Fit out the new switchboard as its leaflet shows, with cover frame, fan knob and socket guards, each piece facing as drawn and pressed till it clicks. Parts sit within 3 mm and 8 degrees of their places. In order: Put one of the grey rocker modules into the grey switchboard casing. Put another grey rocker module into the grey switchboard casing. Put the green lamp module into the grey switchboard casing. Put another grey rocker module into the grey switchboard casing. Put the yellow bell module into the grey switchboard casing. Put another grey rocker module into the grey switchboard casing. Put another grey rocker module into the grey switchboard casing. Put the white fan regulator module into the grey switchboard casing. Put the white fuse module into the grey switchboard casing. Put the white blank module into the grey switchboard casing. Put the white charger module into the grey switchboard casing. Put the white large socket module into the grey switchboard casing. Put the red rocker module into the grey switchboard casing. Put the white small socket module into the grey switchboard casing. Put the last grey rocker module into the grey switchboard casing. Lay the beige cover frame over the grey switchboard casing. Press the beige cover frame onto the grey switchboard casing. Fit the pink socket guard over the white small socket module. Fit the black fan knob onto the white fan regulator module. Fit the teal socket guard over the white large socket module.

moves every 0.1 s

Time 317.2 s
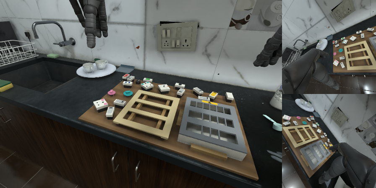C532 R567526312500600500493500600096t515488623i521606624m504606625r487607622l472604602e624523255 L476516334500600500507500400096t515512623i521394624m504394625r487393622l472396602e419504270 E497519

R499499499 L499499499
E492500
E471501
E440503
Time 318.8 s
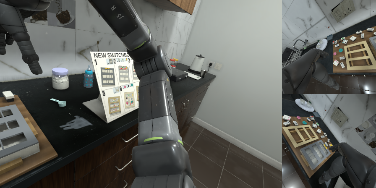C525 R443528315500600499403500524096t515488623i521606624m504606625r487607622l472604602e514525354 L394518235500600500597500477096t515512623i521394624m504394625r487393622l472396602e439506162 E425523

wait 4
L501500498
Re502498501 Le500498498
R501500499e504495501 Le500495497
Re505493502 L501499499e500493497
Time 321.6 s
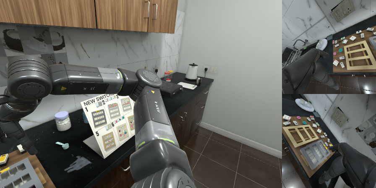C523 R418573321500600499403500523096t515488623i521606624m504606625r487607622l472604602e503542363 L370563240500600500597500477096t515512623i521394624m504394625r487393622l472396602e417524159 E425523

Re501496500 L501497498e500497499
Le500498500
L501497499
hold
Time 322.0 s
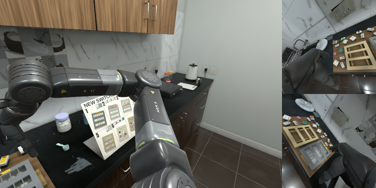C523 R418574321500600499403500523096t515488623i521606624m504606625r487607622l472604602e503542363 L369564240500600500597500477096t515512623i521394624m504394625r487393622l472396602e417525159 E425523

hold
hold
B501500497
B504499489
R500498499 B508497476
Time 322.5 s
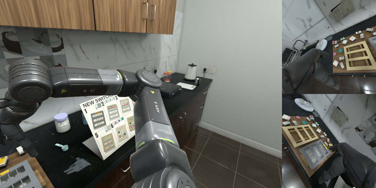C523 R418574321500600500403500523096t515488623i521606624m504606625r487607622l472604602e503542363 L369564241500600500597500477096t515512623i521394624m504394625r487393622l472396602e416525159 E425523

B511495464
B515493453
B519492443
B521491435
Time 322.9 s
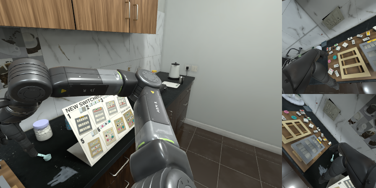C523 R418574321500600500403500523096t515488623i521606624m504606625r487607622l472604602e503542363 L369564241500600500597500477096t515512623i521394624m504394625r487393622l472396602e416525159 E425523

B523490429
L500499499 B524489426
B524488423
B524488423
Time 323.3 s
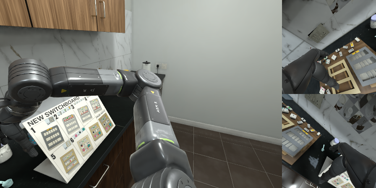C523 R418574321500600500403500523096t515488623i521606624m504606625r487607622l472604602e504542363 L369564240500600500597500477096t515512623i521394624m504394625r487393622l472396602e417525159 E425523

B524489425
B523490429
B520491436
B517492445
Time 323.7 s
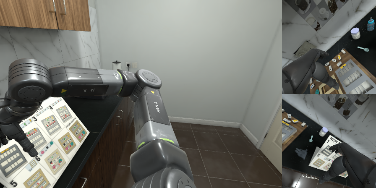C523 R418574321500600499403500523096t515488623i521606624m504606625r487607622l472604602e504542362 L370564240500600499597499477096t515512623i521394624m504394625r487393622l472396602e417525159 E425523

B514494455
B511496465
B507497478
B504498491
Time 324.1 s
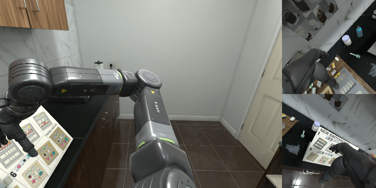C523 R418574321500600499403500523096t515488623i521606624m504606625r487607622l472604602e504542362 L370564240500600500597500477096t515512623i521394624m504394625r487393622l472396602e417525158 E425523

hold
hold
hold
hold
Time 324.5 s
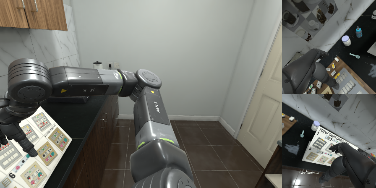C523 R418574321500600500403500523096t515488623i521606624m504606625r487607622l472604602e503542363 L369564240500600500597500477096t515512623i521394624m504394625r487393622l472396602e417525159 E425523

hold
E501501
E510502
E530506
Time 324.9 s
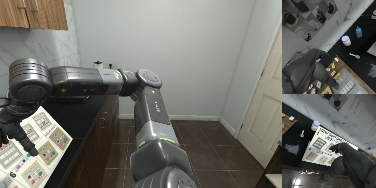C523 R419574322500600499403500524096t515488623i521606624m504606625r487607622l472604602e504542363 L370564242500600500597500476096t515512623i521394624m504394625r487393622l472396602e416525160 E425523

E557511
E586516
E612521
E634525
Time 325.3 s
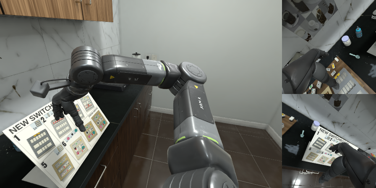C527 R451573343500600499415500553096t515488623i521606624m504606625r487607622l472604602e546541356 L380562282500600500585500447096t515512623i521394624m504394625r487393622l472396602e399523190 E443526

E652529
E664531
E670533
E671533
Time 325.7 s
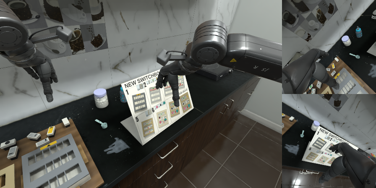C535 R535570350500600500468500595096t515488623i521606624m504606625r487607622l472604602e616538300 L441559349500600500533500405096t515512623i521394624m504394625r487393622l472396602e397520265 E482534

E664531
E652529
E633525
E609521
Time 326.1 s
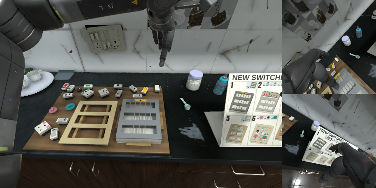C543 R603567305499600500534500594096t515488623i521606624m504606625r487607622l472604602e635536215 L528557362500600500466500406096t515512623i521394624m504394625r487393622l472396602e442518324 E521541

E581515
E551510
hold
hold
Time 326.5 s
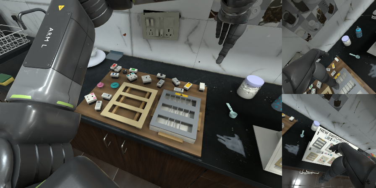C545 R620566274499600500559500581096t515488623i521606624m504606625r487607622l472604602e625535179 L564556350500600500441500419096t515512623i521394624m504394625r487393622l472396602e471517338 E537544

hold
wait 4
R498499500
R497499501500500501500
R495500502501500503500
